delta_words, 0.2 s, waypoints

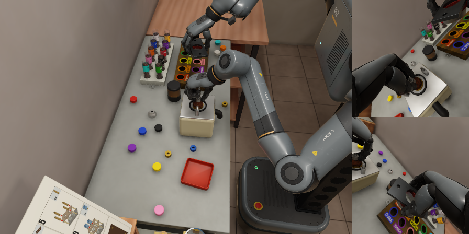R 72 626 887, -1 100 0, -98 -1 -18, 52, tips 16 9 124, 26 78 125, 6 77 125, -14 43 57. L 68 678 668, 0 100 0, 93 0 -36, 11, tips 17 -30 124, 24 -57 125, 6 -58 124, -13 -41 60. Base. Camera 1642, -2 76 65, 100 2 0

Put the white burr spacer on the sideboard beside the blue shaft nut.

R up 1 close 15t502521498i499489499m500490498r500500500 L right 1 up 11 close 11t501489497i499508497m500503499r500499497 B500500500
